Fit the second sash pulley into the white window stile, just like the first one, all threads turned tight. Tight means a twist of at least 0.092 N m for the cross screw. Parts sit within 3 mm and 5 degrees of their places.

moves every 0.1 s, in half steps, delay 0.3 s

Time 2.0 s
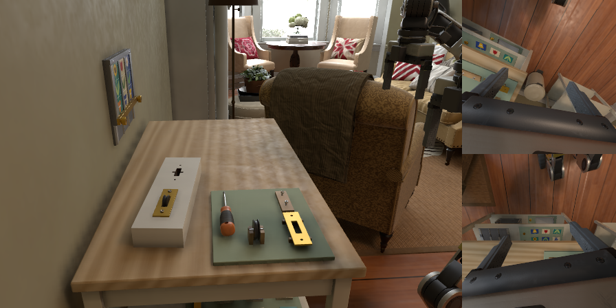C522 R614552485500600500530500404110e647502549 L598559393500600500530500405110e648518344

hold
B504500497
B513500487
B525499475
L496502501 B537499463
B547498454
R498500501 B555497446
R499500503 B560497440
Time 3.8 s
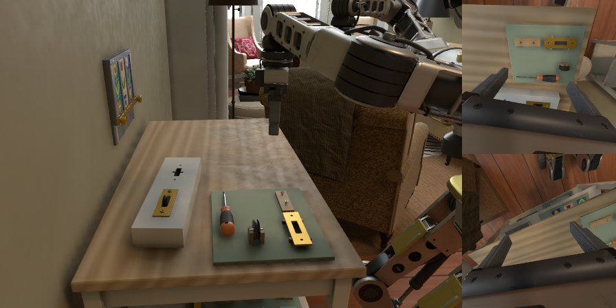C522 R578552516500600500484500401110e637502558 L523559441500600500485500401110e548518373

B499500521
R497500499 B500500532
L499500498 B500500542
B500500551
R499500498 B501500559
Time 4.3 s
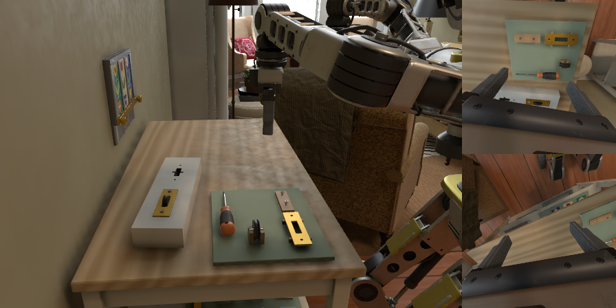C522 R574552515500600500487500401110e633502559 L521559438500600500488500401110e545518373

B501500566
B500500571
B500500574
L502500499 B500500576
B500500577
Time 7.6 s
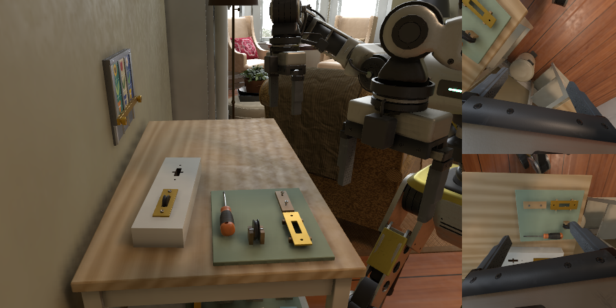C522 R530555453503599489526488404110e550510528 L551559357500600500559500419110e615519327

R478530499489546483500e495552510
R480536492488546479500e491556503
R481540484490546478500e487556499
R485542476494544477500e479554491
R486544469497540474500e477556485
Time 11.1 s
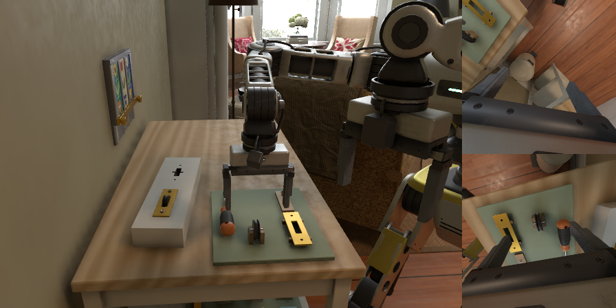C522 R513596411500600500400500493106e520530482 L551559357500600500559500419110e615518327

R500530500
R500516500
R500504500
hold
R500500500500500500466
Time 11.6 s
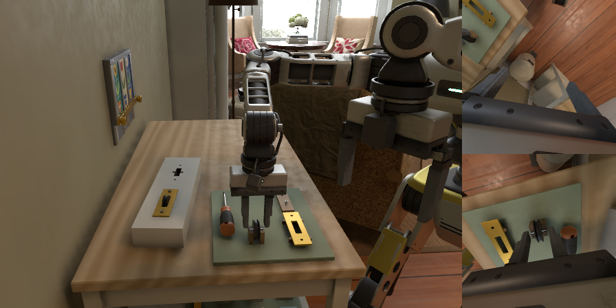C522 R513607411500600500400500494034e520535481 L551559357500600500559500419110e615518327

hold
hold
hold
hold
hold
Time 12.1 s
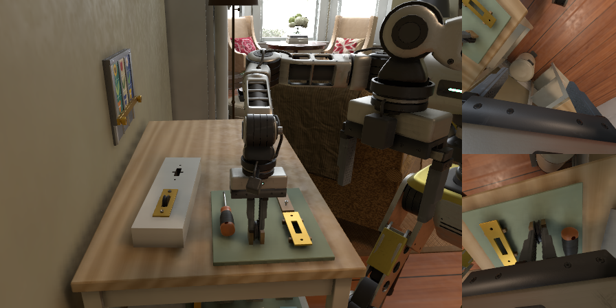C522 R513607411500600499400500494011e520535481 L551559357500600500559500419110e615518327

R500474500
R497446503
R488424515
R476420532500502500500
R456444559
R439476582502504499500e515494565
R429496590e518496561
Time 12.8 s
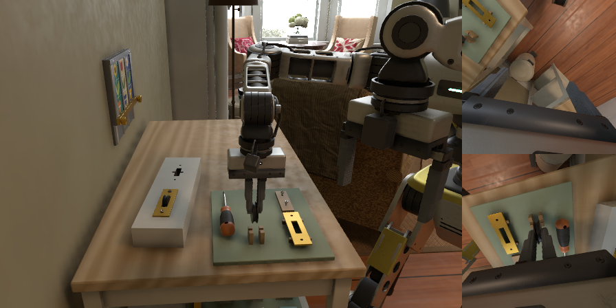C522 R510593415499600499400499494011e521529486 L551559357500600500559500419110e615518327

R429500590500504500500
R430500592500504500500
R430500592500504500500
R430502592502504499500
R430500592503504501500
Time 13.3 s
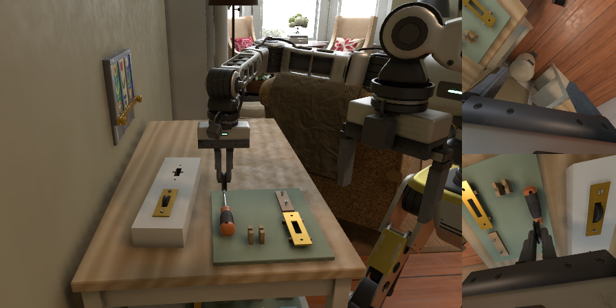C522 R491589439500600499400500497011e526530503 L551559357500600500559500419110e615519327

R430500592501504502500
R431502590
R434510586500502500500e500500500
R439520578
R454528555501502502500
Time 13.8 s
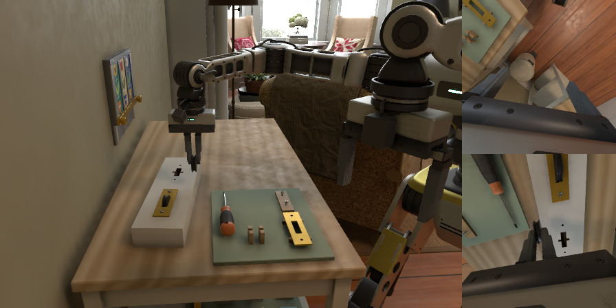C522 R474590462500600499400500501011e529532509 L551559357500600500559500419110e615519327

R473532536
R487520516
hold
R499500498
hold
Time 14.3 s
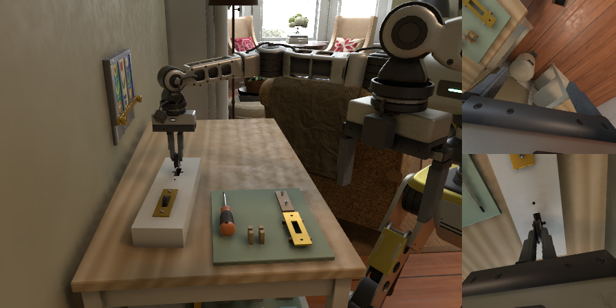C522 R462596478500600499400500502011e528533507 L551559357500600500559500419110e615519327

R499502498
R502512495
R504524492
R503530497
R500528500
R500526500
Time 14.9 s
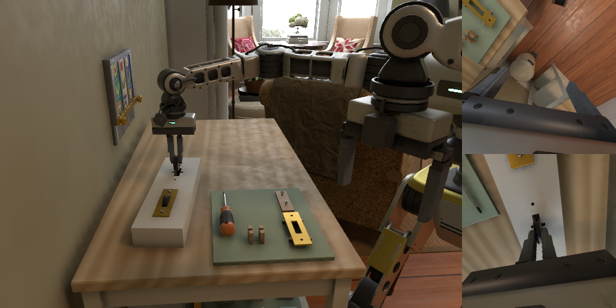C522 R462598478500600499400500502011e527534507 L551559357500600500559500419110e615519327

R500524500
R500514500
R500504500500500500515
R500500500
hold
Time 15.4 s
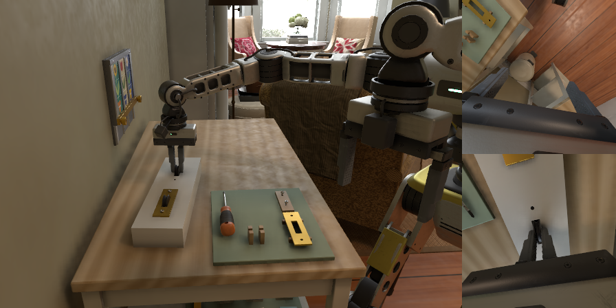C522 R462605477500600500400500502011e527537506 L551559357500600500559500419110e615519327

hold
hold
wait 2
R500472500
R506448493500500500534
R536452472
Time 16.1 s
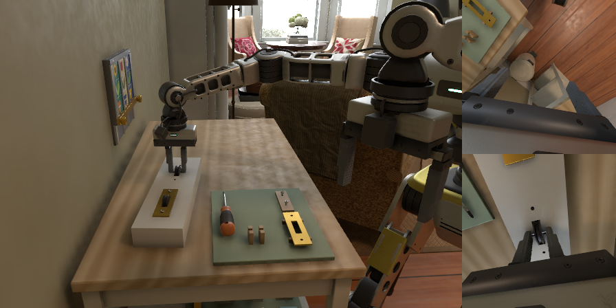C522 R462606477500600500400500502026e527537506 L551559357500600500559500419110e615519327

R568468447500498500500
R586484434
R594494427500498500500
R596500424499496498500e508490510
R596500424499496498500
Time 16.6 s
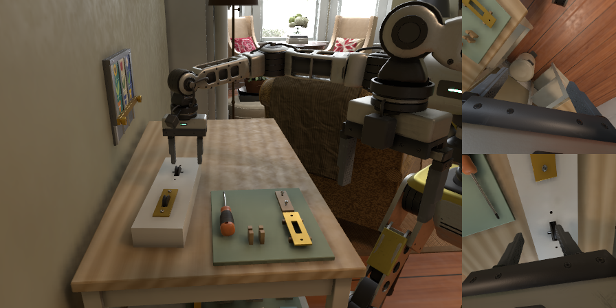C522 R472596469499600500400499501060e530534511 L551559357500600500559500419110e615519327

R596500424499496498500
R596502426499496498500
R597502423499496498500
R596500424
R596502424499496498500
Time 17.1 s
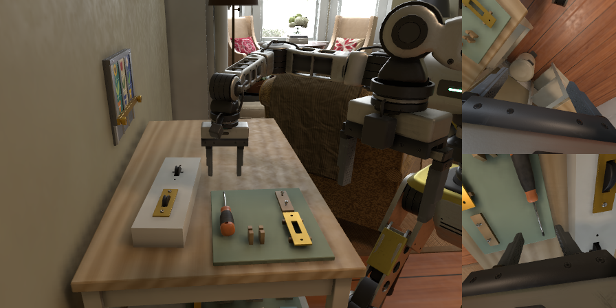C522 R498595449499600500400499498060e531532513 L551559357500600500559500419110e615518327

R594506427e473488440
R589520431500498500500
R580536438500498500500
R558542455499498498500
R536538472
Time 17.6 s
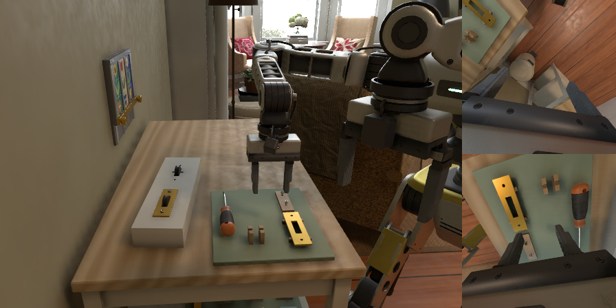C522 R525596428499600500400499495060e525531502 L551559357500600500559500419110e615519327

R516524486
R505508496
hold
hold
hold
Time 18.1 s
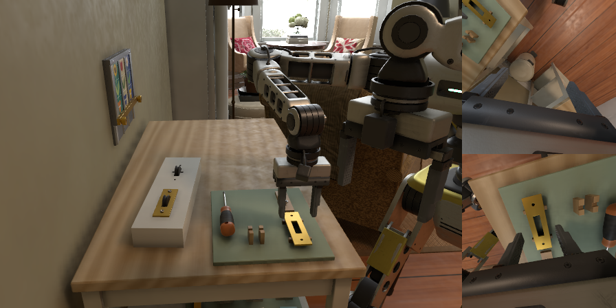C522 R536605419500600500400500494060e521534488 L551559357500600500559500419110e615519327

hold
R498520501
R498538501
R500540500
R500530500
R500518500
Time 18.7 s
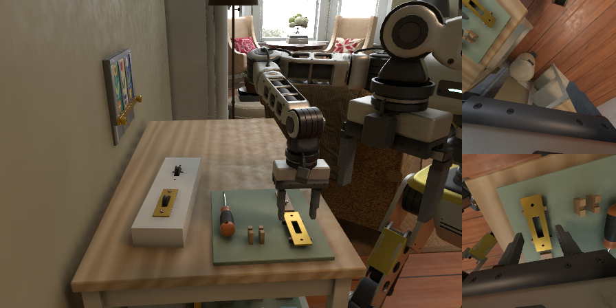C522 R536608419500600500400500494060e521534488 L551559357500600500559500419110e615519327

hold
hold
R500500500500500500460
R500500500500500500460
R500500500500500500460
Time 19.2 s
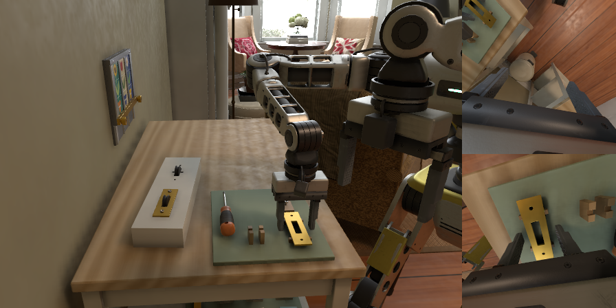C522 R536613419500600500400500494060e521538487 L551559357500600500559500419110e615519327

R500500500500500500490
R500500500500500500490
R500500500500500500490
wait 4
R500476500
R499448503
R485426512e506460523
R467420525e512462543
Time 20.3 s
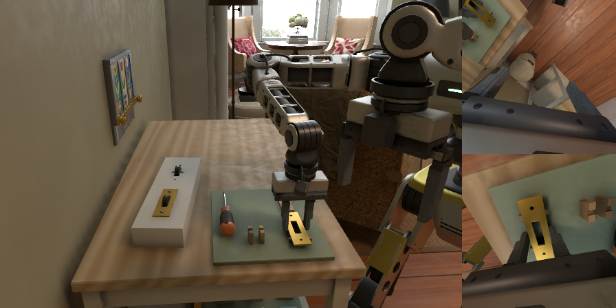C522 R536612419500600500400500494037e521537487 L551559357500600500559500419110e615519327

R442442545500502500500e519478563
R422472561500504500500
R414488568
R412496569502502499500
R412500569502504499500
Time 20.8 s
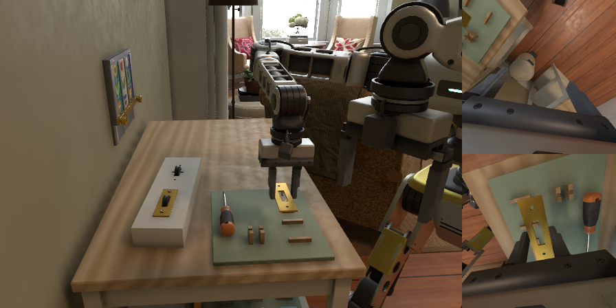C522 R526596427500600499400500495037e523530497 L551559357500600500559500419110e615519327

R412500569501504502500
R412500569501504502500
R412500569
R412500569500502500500e509498514
R412500569501504502500e504494505
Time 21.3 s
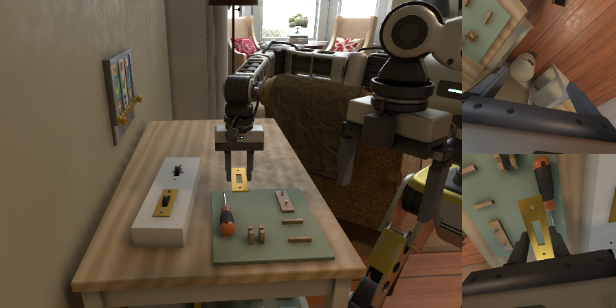C522 R502595446500600499400500498037e530533511 L551559357500600500559500419110e615519327

R411500569501504502500
R412500569
R417504565501502502500
R423508558501502502500
R443518542
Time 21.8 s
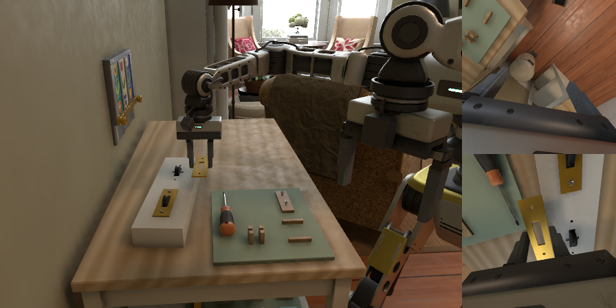C522 R477596465501600499400501501037e531533513 L551559357500600500559500419110e615519327

R464524524
R483516511
R494506502
hold
hold
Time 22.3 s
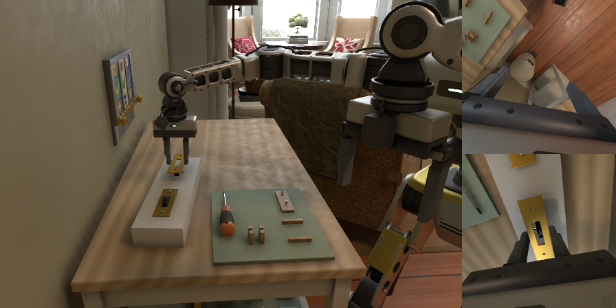C522 R462600478500600500400500502037e528535507 L551559357500600500559500419110e615519327

R502510499500502500500
R502522499
R502528499
R499524498
R500512500
R500502500500500500513
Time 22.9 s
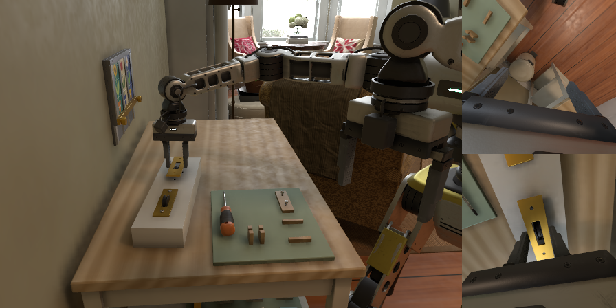C522 R462603478500600500400500503037e527536506 L551559357500600500559500419110e615518327

hold
R500500500
hold
hold
hold
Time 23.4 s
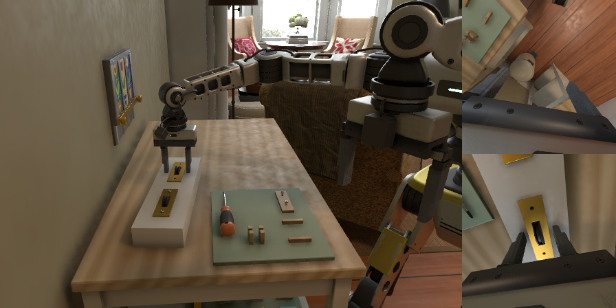C522 R462606478500600500400500503050e527537506 L551559357500600500559500419110e615518327

R502474499500496500474
R508450499500492500500
R539444490500480500500
R571452480500468500500
R595472475500460500500
R607492471500454500500
R612500469499448498500
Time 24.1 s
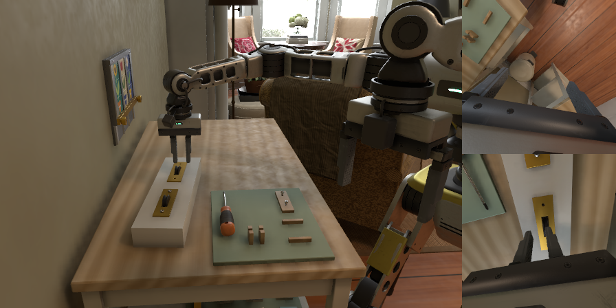C522 R468596476500600500400500491024e529534510 L551559357500600500559500419110e615519327

R614500468501446497500
R614500468502446499500
R614504468499446498500
R612508469499446498500
R610514468499450498500
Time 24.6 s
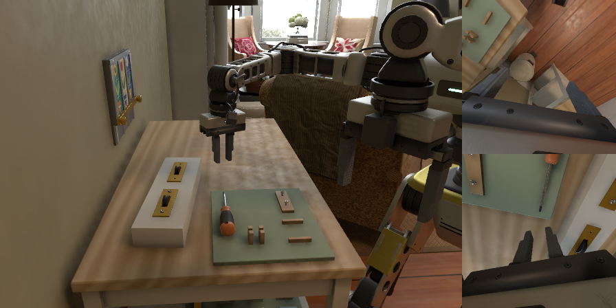C522 R497594468499600500415499448024e540535525 L551559357500600500559500419110e615519327

R600532471499456498500
R587548476499462498500
R564548483501472497500
R539538490499484498500
R519522495499492498500
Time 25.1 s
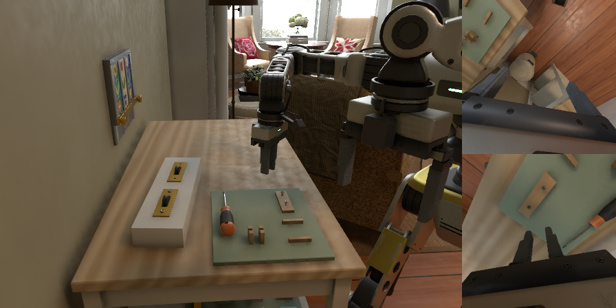C522 R528600459499600500450499413024e545537529 L551559357500600500559500419110e615519327

hold
hold
hold
R497514499
R499528498
R499532498
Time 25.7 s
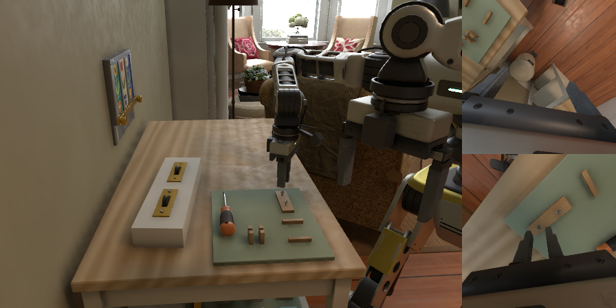C522 R534606458500600500457500410024e544537528 L551559357500600500559500419110e615518327

R500526500
R500514500
hold
hold
R500498500500500500476
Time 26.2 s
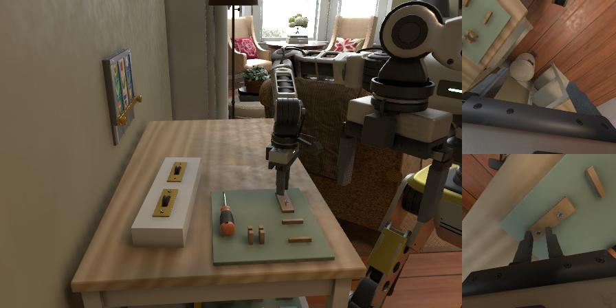C522 R534612458500600500457500410024e542538527 L551559357500600500559500419110e615518327

hold
R500500500
hold
hold
hold
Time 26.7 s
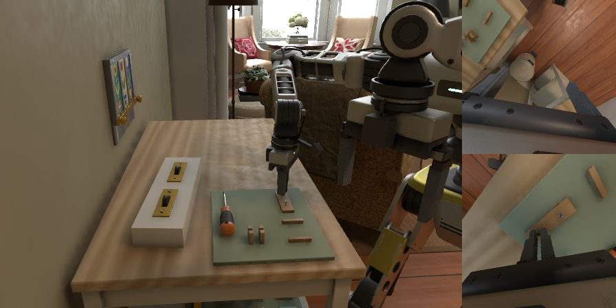C522 R534612458500600500457500410008e542538527 L551559357500600500559500419110e615518327

R500474500
R496446501500498500500
R478424504500490500500
R455418506500484500500
R424440509500480500500
R399470510502476499500
R386490510500472500500
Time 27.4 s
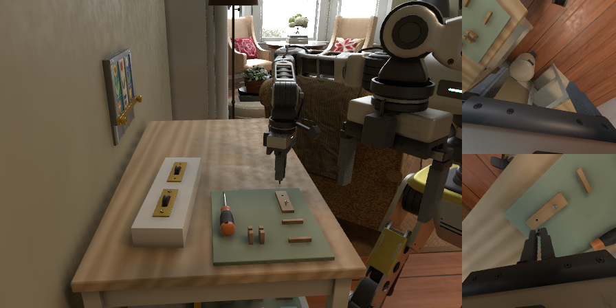C522 R530599458500600499462499408008e544537529 L551559357500600500559500419110e615519327

R383498513501470502500
R383500513501470502500
R383502513501472502500
R383502513501472502500e463490452 Le500500500
R383502513501472502500
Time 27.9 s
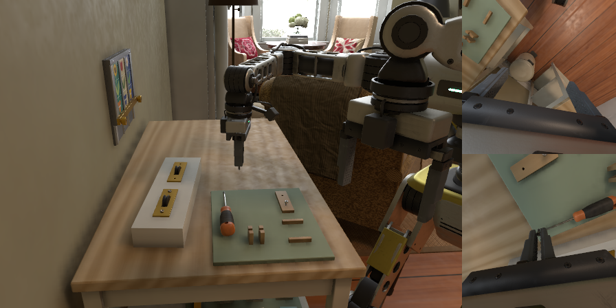C522 R502593461501600499486500401008e540536524 L551559357500600500559500419110e615519327

R387506512501476504500
R398516512501480504500
R422526510501484502500
R451532505501490502500
R475522503
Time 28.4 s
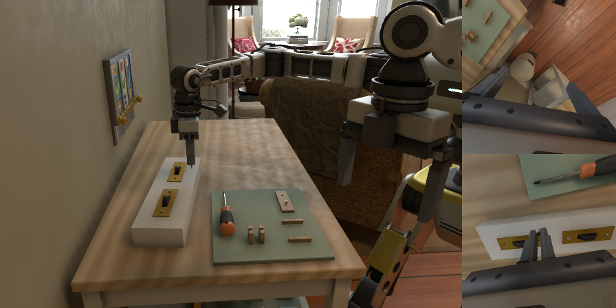C522 R468594465501600499512499401008e527535506 L551559357500600500559500419110e615518327

hold
hold
hold
R500508500497500499500
R502514499496500500500
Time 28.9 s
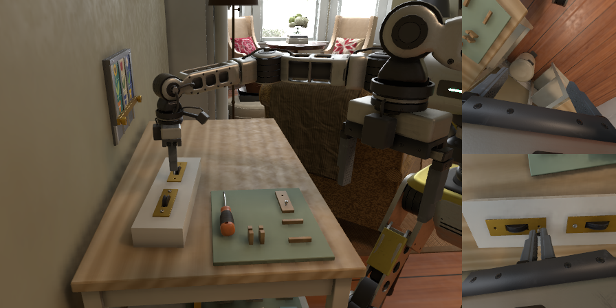C522 R461598466500600499517499401008e525536500 L551559357500600500559500419110e615518327

R502516499
R500514500
R500514500
R500516500
hold
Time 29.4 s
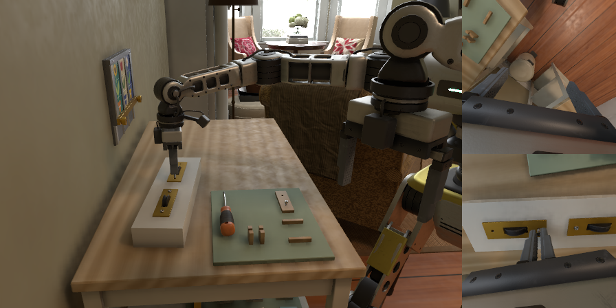C522 R462601466500600498516498401008e525537501 L551559357500600500559500419110e615518327

hold
hold
R500504500499546498500
R502504499501594497500
R501504497501612497500
R501504497501612497500
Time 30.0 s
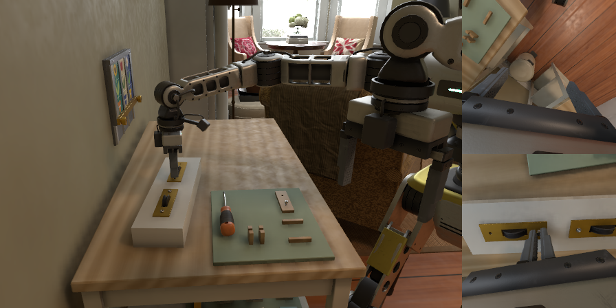C522 R461603466500600498516498401008e525538500 L551559357500600500559500419110e615518327

R501504497501612497500e499494496
R501504497501614497500
R501504497499614498500
R501504497500612500500
R501504497500612500500
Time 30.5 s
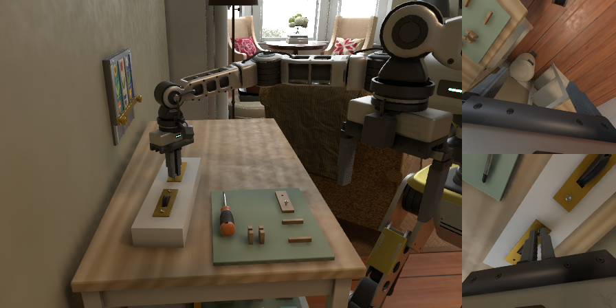C522 R462603466500600499427499432008e525538500 L551559357500600500559500419110e615518327

R499504498499612498500
R499504498499614498500
R499504496500614500500e499496498
R499504496500612500500
R499504496500612500500
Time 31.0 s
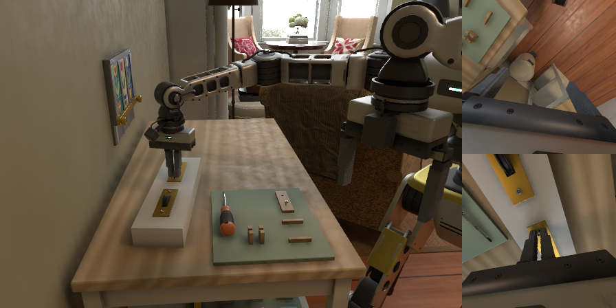C522 R462603466500600499405500530008e524538500 L551559357500600500559500419110e615518326

R499504498500614500500
R499504498498614501500
R499504498498614501500
R497504499500612500500e497492497
R497504499500612500500
